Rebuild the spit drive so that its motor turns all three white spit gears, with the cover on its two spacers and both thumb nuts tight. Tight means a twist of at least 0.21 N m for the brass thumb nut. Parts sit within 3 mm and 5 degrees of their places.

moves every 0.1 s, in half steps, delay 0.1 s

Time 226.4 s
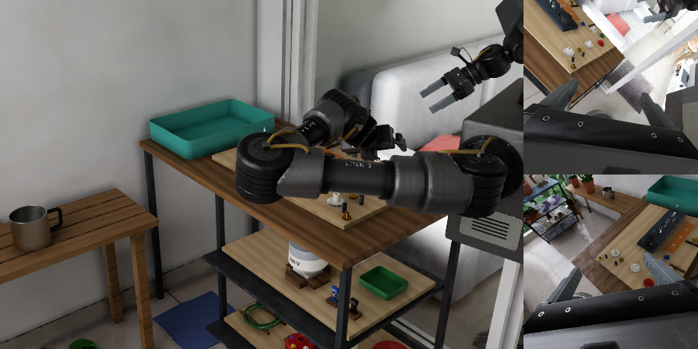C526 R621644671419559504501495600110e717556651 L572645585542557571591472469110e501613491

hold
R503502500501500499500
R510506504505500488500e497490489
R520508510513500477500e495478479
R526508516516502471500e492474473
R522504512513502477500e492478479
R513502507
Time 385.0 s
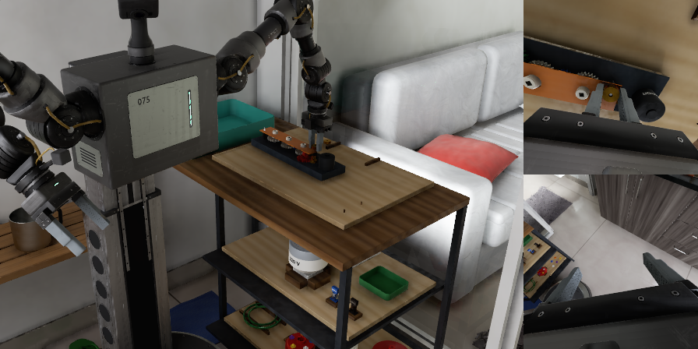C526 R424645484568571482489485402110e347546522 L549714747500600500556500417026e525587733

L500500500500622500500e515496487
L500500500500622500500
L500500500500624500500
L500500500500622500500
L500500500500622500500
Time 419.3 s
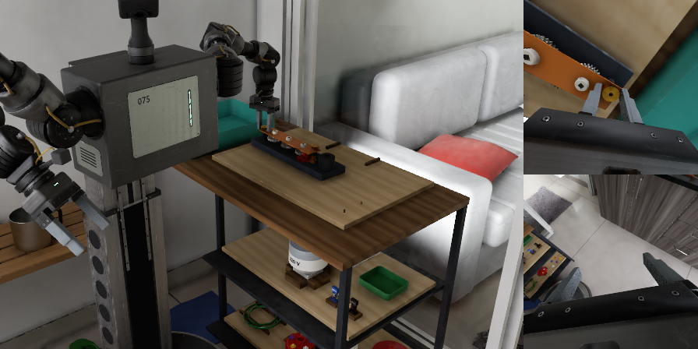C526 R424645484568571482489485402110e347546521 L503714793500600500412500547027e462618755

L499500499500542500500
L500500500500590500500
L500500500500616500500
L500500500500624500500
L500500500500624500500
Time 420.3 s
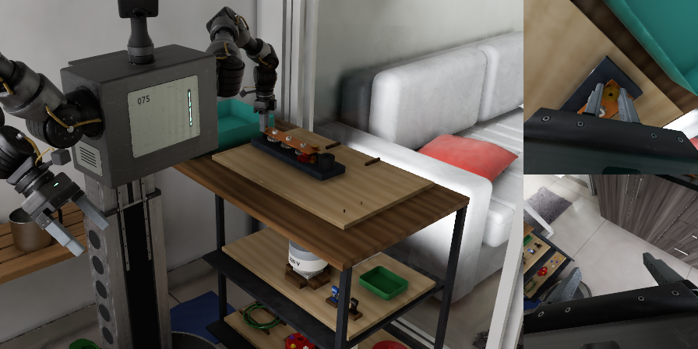C526 R424645484568571482489485402110e347546521 L503714793500600500546500589027e469606755

L500500500500624500500
L500500500500624500500
L500500500501622501500
L500500500501622501500
L500500500500622500500
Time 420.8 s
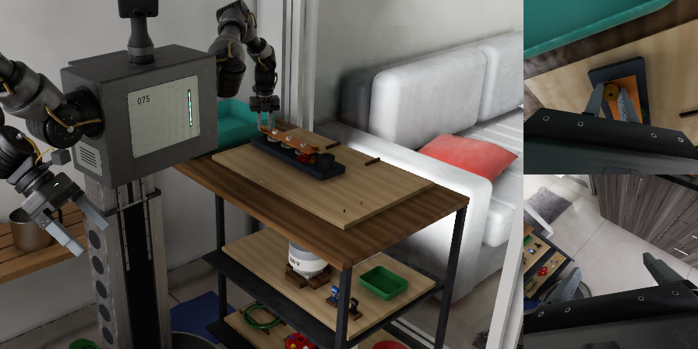C526 R424645484568571482489485402110e347546521 L503714793500600500600500506027e478599754

L500500500500622500500
L500500500500622500500e534488493
L500500500500622500500e517496496
L500500500500622500500e507500498
L500500500500622500500e501498499
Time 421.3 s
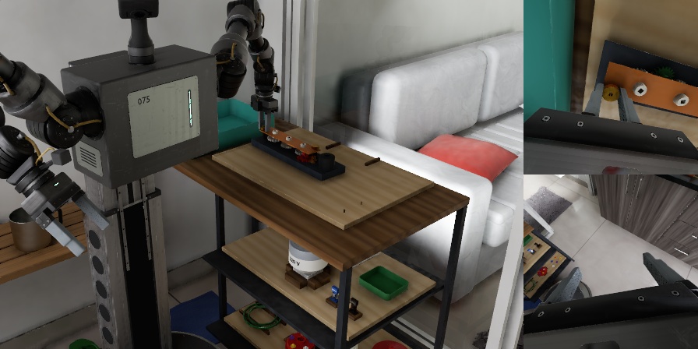C526 R424645484568571482489485402110e347546521 L503714793500600500557500418027e485596752

L500500500500624500500e503500500
L500500500500622500500e500500500
L501500499500622500500e497500500
L501500499500624500500e497500500
L501500499500624500500
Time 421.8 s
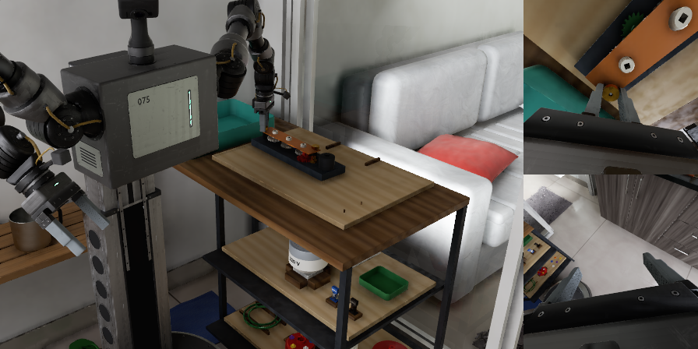C526 R424645484568571482489485402110e347546522 L503714793500600500460500409027e486596752

L501500499500624500500e527494495
L501500499500622500500e524496495
L501500499500616500510e511498497
L501500499500580500508
L499500499500538500500
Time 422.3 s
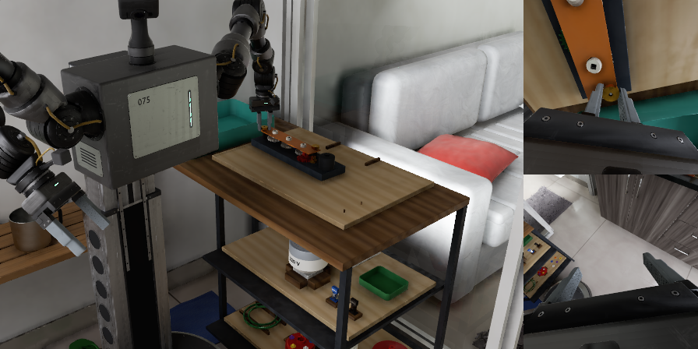C526 R424645484568571482489485402110e347546522 L503714793500600500401500485027e489595751

L499500499500510500500
hold
hold
hold
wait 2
L500500500500454500500
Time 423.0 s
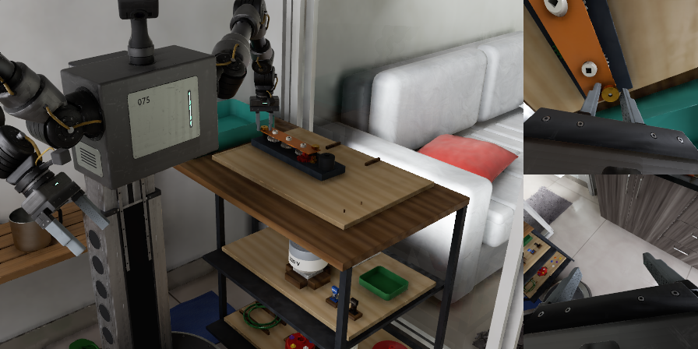C526 R424645484568571482489485402110e347546522 L503714793500600500400500494035e490595751

L500500500500408500500
L500498500500380500500e452512511
L500500500500376500500
L500500500500376500500
L500500500500376500500
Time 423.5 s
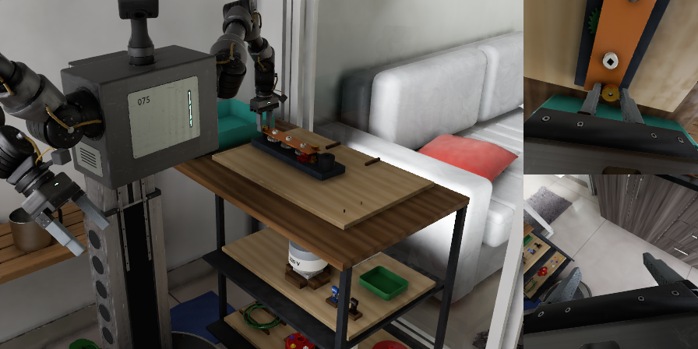C526 R424645484568571482489485402110e347546522 L502714793500600500435500424035e483596752

L501500499500378500500
L501500499500376500500
L500500500500378500500
L500500500500378500500e462532506
L500500500500376500500
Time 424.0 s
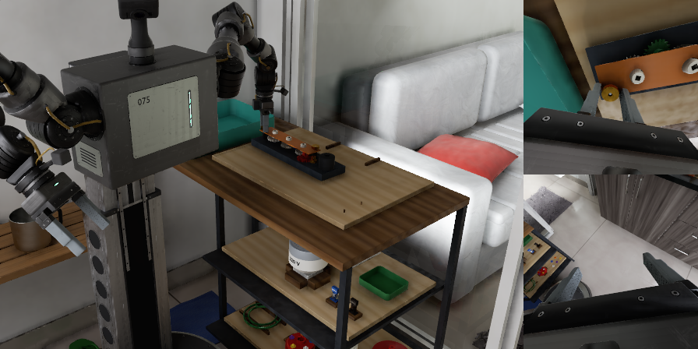C526 R424645484568571482489485402110e347546522 L503714793500600500532500405035e474601754

L500500500500376500500
L499500501500378500500
L500500500500378500500
L500500500500376500500
L500500500499376501500
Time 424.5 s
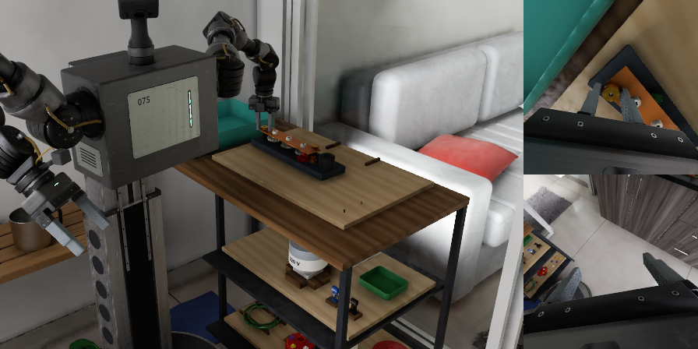C526 R424645484568571482489485402110e347546522 L503714793500600500598500479035e466610755

L500500500499376501500
L500500500500376500500
L501500499500378500500e486526501
L500500500500378500500e494512500
L500500500499378501500e504502501
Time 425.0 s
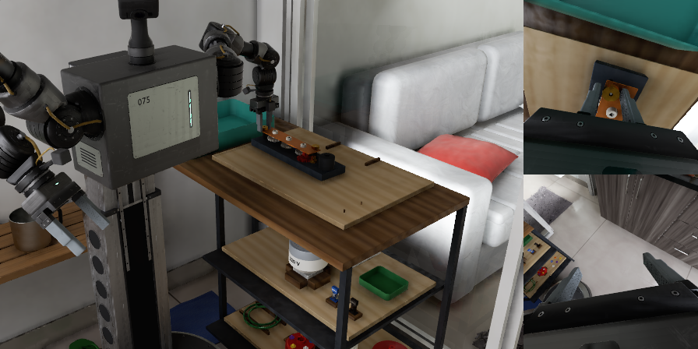C526 R424645484568571482489485402110e347546522 L503714793501600500568500573035e462618755

L500500500499376501500e504500501
L500500500500376500500e501498499
L500500500500376500500e500496500
L499500499500378500500e499500499
L500500500500376500500e500502500
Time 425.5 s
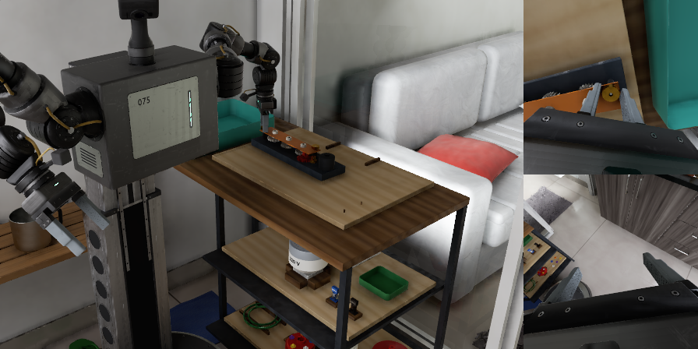C526 R424645484568571482489485402110e347546522 L503714793500600500472500596035e462618755

L500502500500374500500e500502500
L500498500500384500485
L500500500500424500500
L500500500500476500500
L500500500500542500500
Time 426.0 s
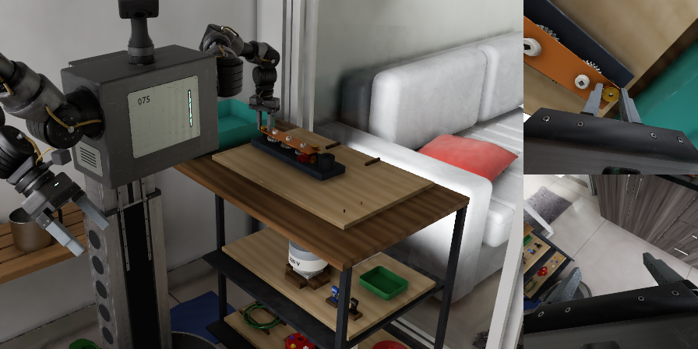C526 R424645484568571482489485402110e347546521 L503714793500600500409500542027e462619755

L500500500500590500500
L500500500500618500500e518458501
Re499500501 L500500500500624500500
L500500500500624500504
L500500500500622500500
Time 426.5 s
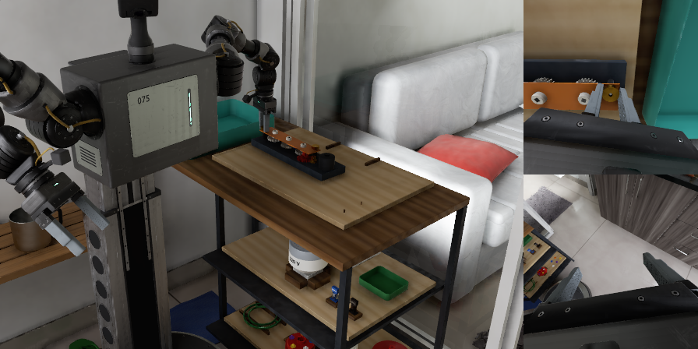C526 R424646484568571482489485402110e347546521 L503714793500600500467500594027e465613755

L500500500500622500500
L500500500501622501500
L500500500501624501500
L500500500501624501500
L500500500500624500500
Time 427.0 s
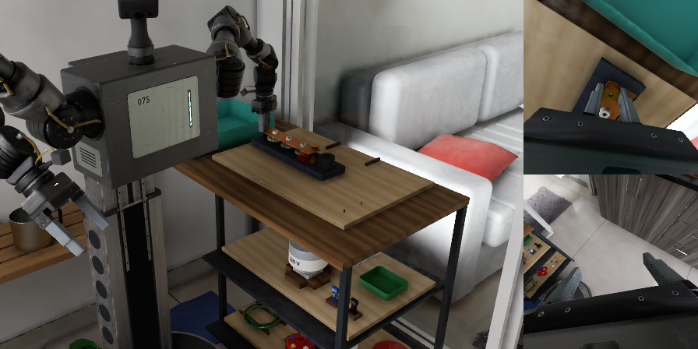C526 R424645484568571482489485402110e347546522 L503714793500600500563500577027e471605755

L500500500500622500500
L500500500500622500500
L500500500500622500500
L500500500501622501500
L500500500501622501500
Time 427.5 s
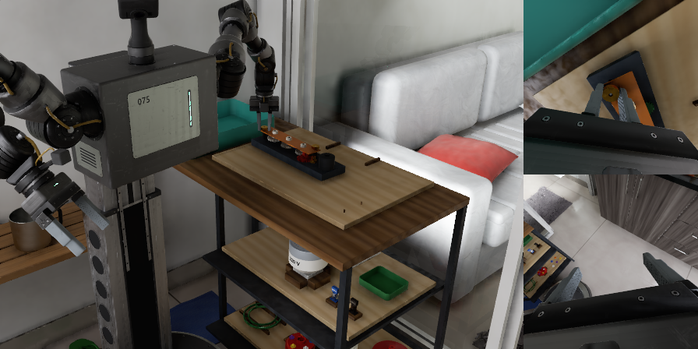C526 R424645484568571482489485402110e347546521 L503714793500600500599500485027e479599753

L500500500500622500500
L500500500500622500500e517494496
L500500500500622500500e504498498
L500500500500622500500e497500500
L500500500500624500500e503500500
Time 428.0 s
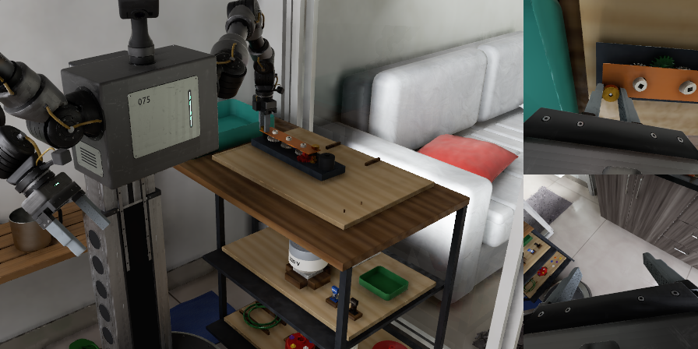C526 R424645484568571482489485402110e347546522 L503714793500600500539500408027e485596752

L500500500500624500500e500500500
L500500500500622500500e497500500
L500500500500622500500e497500500
L500500500500624500500
L500500500500622500500e527494495
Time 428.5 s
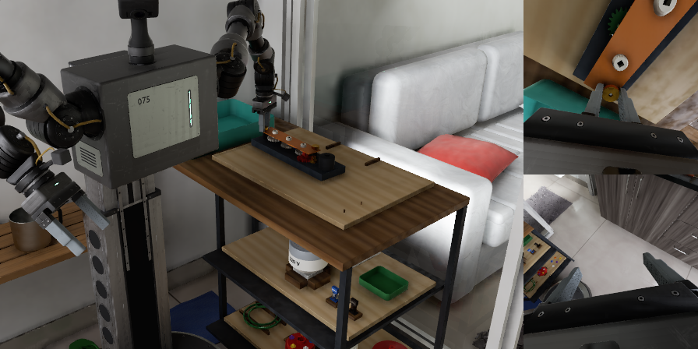C526 R424645484568571482489485402110e347546521 L503714793500600500441500419027e485596752

L500500500500624500500e524496495
L500500500500616500510e511498497
L500500500500578500508
L500500500500538500500
L500500500500510500500
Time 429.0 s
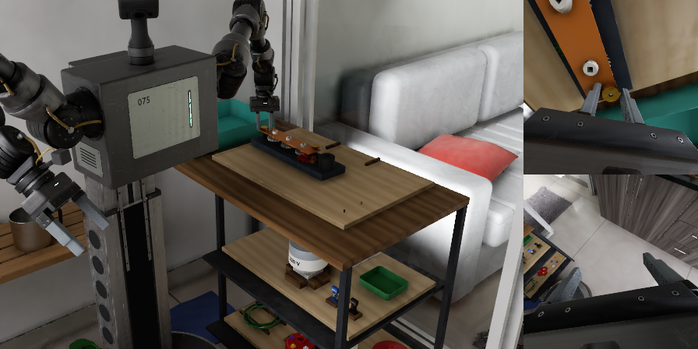C526 R424645484568571482489485402110e347546522 L503714793500600500400500492035e490595751

hold
hold
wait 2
L500498500500456500500
L500498500500412500500e464506507
L500500500500384500500
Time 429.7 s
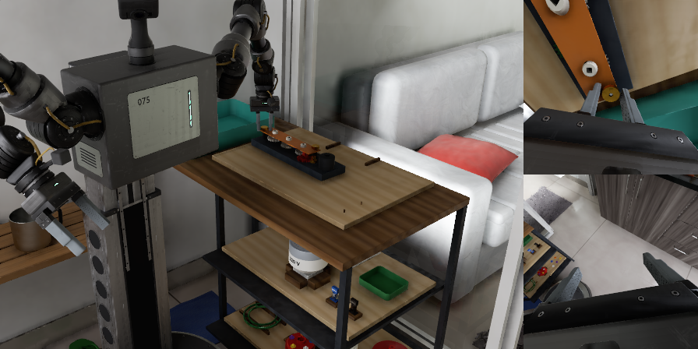C526 R424645484568571482489485402110e347546522 L503714793500600500401500486035e489595751

L499500499500382500500
L500500500500382500500
L500500500500382500500
L501500499500380500500
L500500500500380500500e461524507
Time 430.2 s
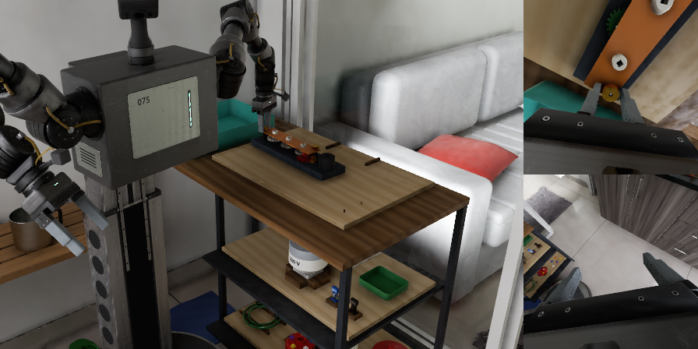C526 R424645484568571482489485402110e347546522 L503714793500600500457500410035e480598753

L500500500500382500500
L500500500500382500500
L500500500500382500500
L500500500500382500500
L500500500500382500500
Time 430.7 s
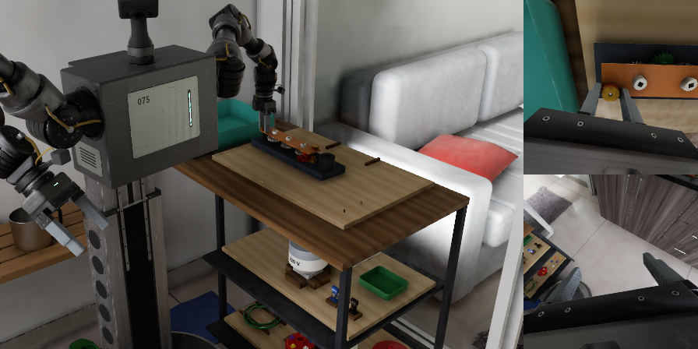C526 R424645484568571482489485402110e347546522 L503714793500600500553500415035e471604755

L500500500499382501500e475540504
L500500500499384501500
L500500500500382500500
L501500499500382500500
L500500500500382500500
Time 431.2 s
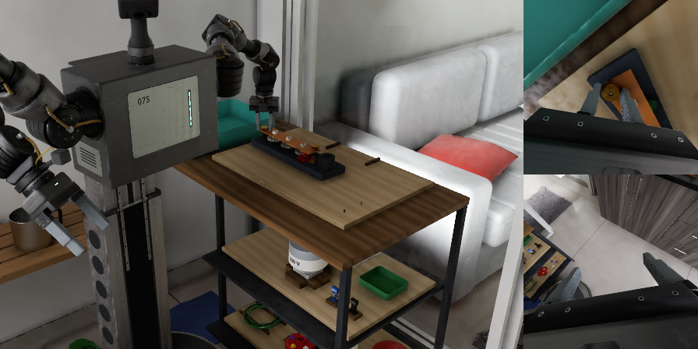C526 R424645484568571482489485402110e347546521 L503714793500600500600500497035e465613755

L500500500499382501500
L500500500499380501500e496518502
L501500501500382500500e500502500
L500500500500390500485e499496501
L500500500500428500500
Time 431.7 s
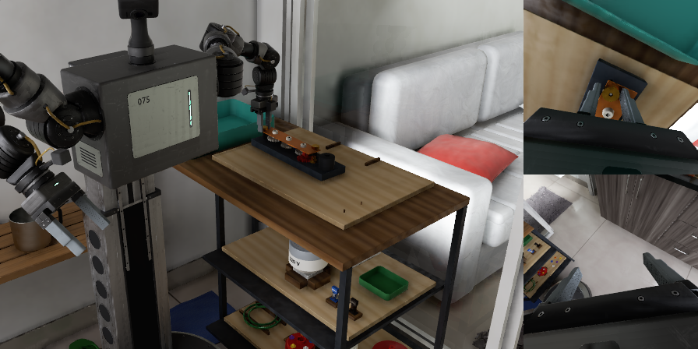C526 R424645484568571482489485402110e347546521 L503714793500600500557500582035e462618755

L499500499500478500500
L500500500500542500500
L500500500500592500500
L500500500500618500500
L500500500500624500504
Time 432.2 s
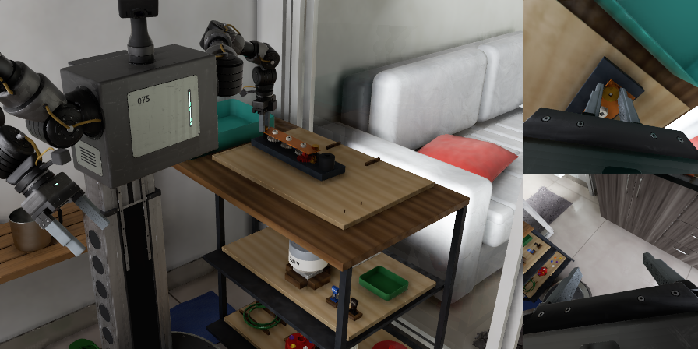C526 R424645484568571482489485402110e347546521 L503714793500600500554500584027e463616755

L500500500501624501500
L500500500501626501500
L500500500500624500500
L500500500500622500500
L500500500500622500500
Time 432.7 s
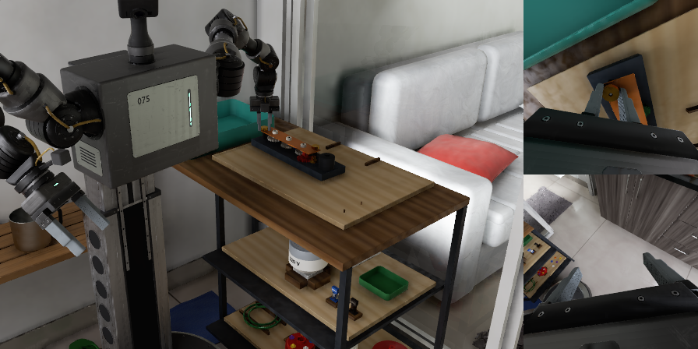C526 R424646484568571482489485402110e347546521 L503714793500600500600500496027e469607755

L500500500500624500500
L500500500500624500500
L500500500501624501500
L500500500501624501500
L500500500500624500500
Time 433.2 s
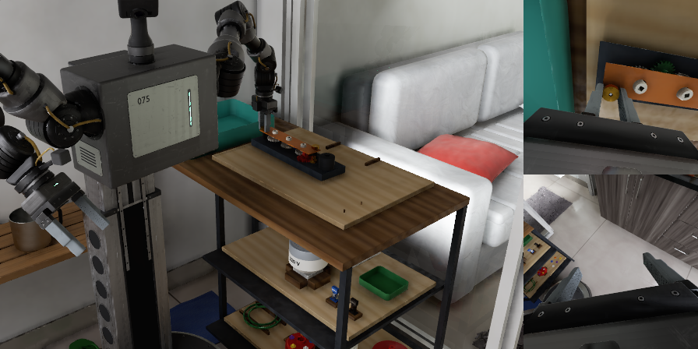C526 R424645484568571482489485402110e347546521 L503714793500600500548500412027e477600754

L500500500500624500500
L500500500500624500500e531490493
L500500500500624500500e515494495
L500500500499620499500e504500498
L500500500499600499500
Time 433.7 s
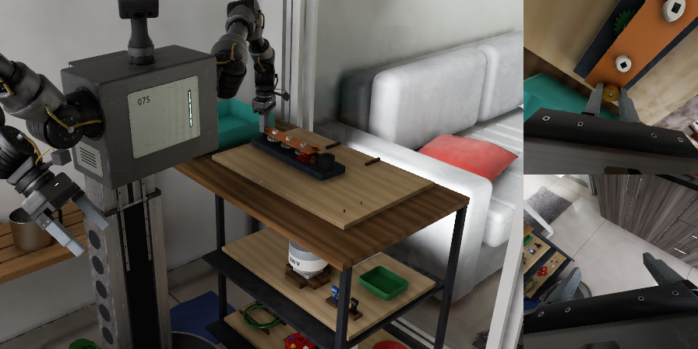C526 R424646484568571482489485402110e347546522 L503714793500600500449500414027e486596752

L500500500500580500500
L501500499500566500500e517496496
L501500499500560500500
L500500500500560500500e507498498
L499500501500556500500
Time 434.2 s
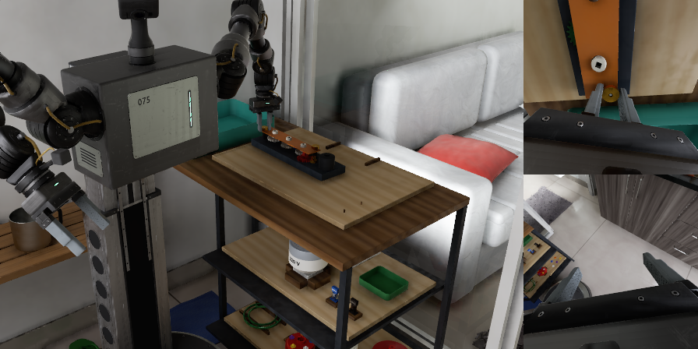C526 R424645484568571482489485402110e347546522 L503714793500600500406500465027e489595751

L500500500500538500500e500500500
hold
L500500500500504500500
hold
hold
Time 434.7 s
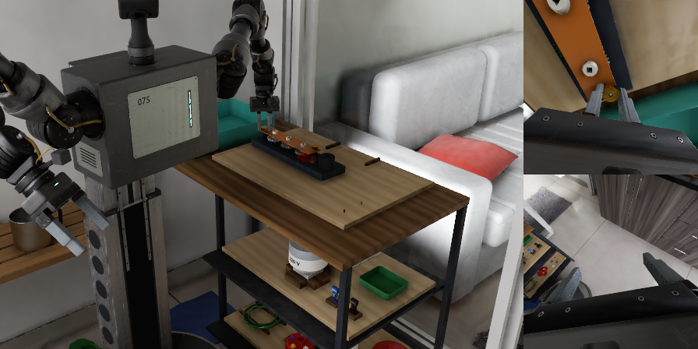C526 R424645484568571482489485402110e347546522 L503714793500600500400500491027e489595751

L500500500500500500510
L500500500500500500509
hold
hold
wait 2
L500488500
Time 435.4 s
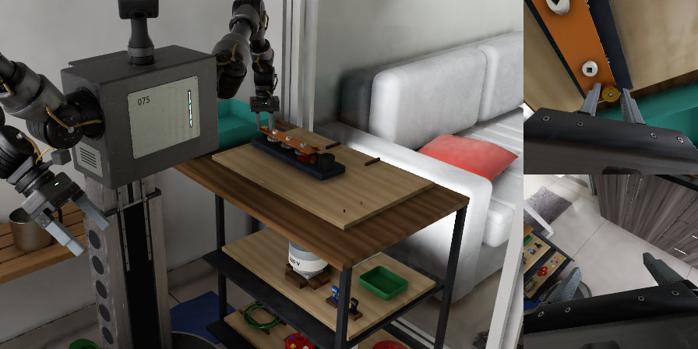C526 R424645484568571482489485402110e347546522 L503714793500600500400500492036e489595751

L500468500
L500442500500492500510
L499422499500480500500
L499412499500468500520
L499412499500464500500
